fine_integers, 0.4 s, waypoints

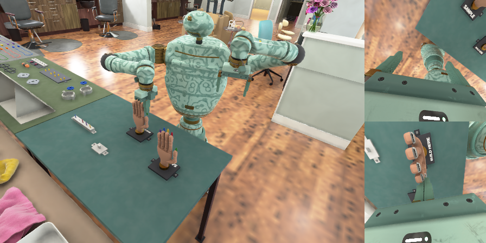R 448 -165 187, 0 0 -100, -92 38 0, 0. L 391 223 343, 0 1 -100, 0 -100 -1, 110. Base. Camera 1256 188 749, -80 -16 -58, -25 97 7
44771,-16536,18695,17486,-26095,63,1,39055,22268,34263,-31352,6,18,11000,0,0,0

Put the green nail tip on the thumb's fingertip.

44616,-16505,17740,17375,-26122,9,0,39076,22240,34301,-31415,-7,-14,11000,-21,-31,-3
